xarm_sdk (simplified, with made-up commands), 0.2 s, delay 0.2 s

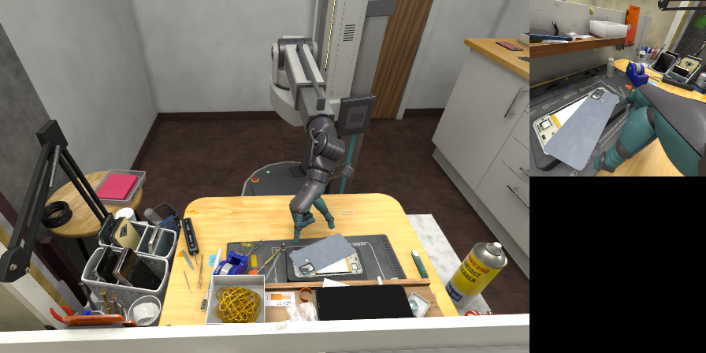R 245 740 55, -13 48 -87, 98 22 -3, 65, tips 15 -10 122, 16 103 119, 6 37 87, -9 32 78, -19 32 71. Camera 505 1200 683, -20 -74 -64, -96 27 0
arm.set_servo_cartesian([244.5, 739.8, 54.7, -178.2, -29.9, 101.8])
arm.set_gripper_position(595)
arm.move_thumb(15.3, -10.4, 122.3)
arm.move_index(15.6, 102.9, 118.7)
arm.move_middle(5.8, 36.6, 86.6)
arm.move_ring(-8.9, 31.5, 77.7)
arm.move_little(-18.9, 32.2, 70.9)

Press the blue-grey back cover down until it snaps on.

arm.set_servo_cartesian([240.5, 744.2, 47.1, -178.1, -30.1, 101.5])
arm.set_gripper_position(596)
arm.move_thumb(15.3, -10.3, 122.3)
arm.move_index(15.5, 103.3, 119.2)
arm.move_middle(6.0, 36.8, 87.2)
arm.move_ring(-9.1, 31.5, 77.7)
arm.move_little(-17.7, 32.3, 71.4)
